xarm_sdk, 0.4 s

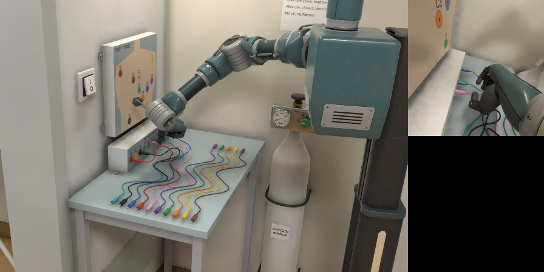R 527 -413 60, 23 -36 -90, -42 -88 24, 10, tips 17 29 106, 18 65 108, 6 43 74, -10 40 66, -22 40 59. Base. Camera 223 1074 656, 11 -93 -36, -99 -13 4
arm.set_servo_cartesian([527.1, -412.7, 60.2, 165.1, -20.8, -20.0])
arm.set_gripper_position(91)
arm.move_thumb(17.1, 29.0, 105.9)
arm.move_index(17.8, 65.3, 107.8)
arm.move_middle(6.3, 43.3, 74.1)
arm.move_ring(-9.9, 40.3, 66.0)
arm.move_little(-21.8, 39.5, 59.5)
base.move(0.0, 0.0, 0.0)

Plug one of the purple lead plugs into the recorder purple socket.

arm.set_servo_cartesian([489.5, -426.3, 68.5, 169.5, -22.9, -39.0])
arm.set_gripper_position(146)
arm.move_thumb(17.1, 23.0, 106.9)
arm.move_index(16.8, 70.8, 107.8)
arm.move_middle(6.3, 43.4, 73.7)
arm.move_ring(-10.0, 40.6, 65.7)
arm.move_little(-21.6, 39.5, 59.6)
base.move(0.1, 0.0, 0.0)
